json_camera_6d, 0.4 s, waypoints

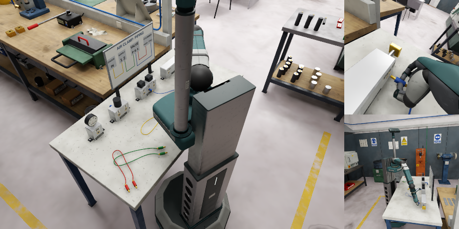R 76 -356 1818, -40 65 65, 53 -42 74, 2, tips 18 34 106, 19 57 107, 6 46 63. Base. Camera 1105, 0 -69 -72
{"arm": {"position": [0.076, -0.356, 1.818], "rotation": [-0.749, -0.639, 0.175, 0.528, -0.416, 0.741], "gripper": 0.002, "thumb": [0.018, 0.034, 0.106], "index": [0.019, 0.057, 0.107], "middle": [0.006, 0.046, 0.063]}, "base": [0.000, 0.000, 0.000]}

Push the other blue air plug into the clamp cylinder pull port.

{"arm": {"position": [0.066, -0.360, 1.823], "rotation": [-0.729, -0.655, 0.202, 0.543, -0.372, 0.753], "gripper": 0.000, "thumb": [0.019, 0.041, 0.103], "index": [0.021, 0.047, 0.101], "middle": [0.006, 0.045, 0.062]}, "base": [0.000, 0.000, 0.000]}
